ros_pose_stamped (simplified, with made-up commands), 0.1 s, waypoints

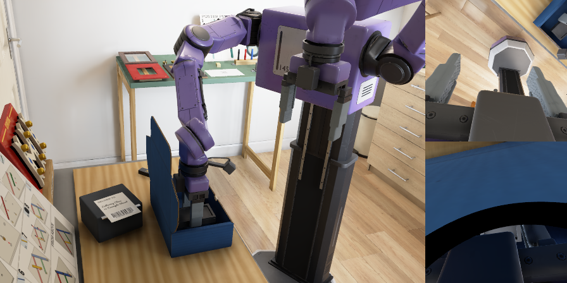R 568 1 62, 0 0 -100, -47 -89 0, 58. L 528 258 382, 0 0 -100, 0 -100 0, 94. Camera 1179 592 677, -68 -59 -44, -68 73 5
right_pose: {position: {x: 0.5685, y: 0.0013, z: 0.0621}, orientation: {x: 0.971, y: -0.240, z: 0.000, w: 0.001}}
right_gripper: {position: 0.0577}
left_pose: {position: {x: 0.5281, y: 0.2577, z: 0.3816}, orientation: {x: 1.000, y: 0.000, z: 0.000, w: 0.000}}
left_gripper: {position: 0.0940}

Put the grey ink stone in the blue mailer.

right_pose: {position: {x: 0.5680, y: 0.0015, z: 0.0423}, orientation: {x: 0.972, y: -0.237, z: 0.001, w: 0.000}}
right_gripper: {position: 0.0476}
left_pose: {position: {x: 0.5277, y: 0.2572, z: 0.3821}, orientation: {x: 1.000, y: 0.000, z: 0.000, w: 0.000}}
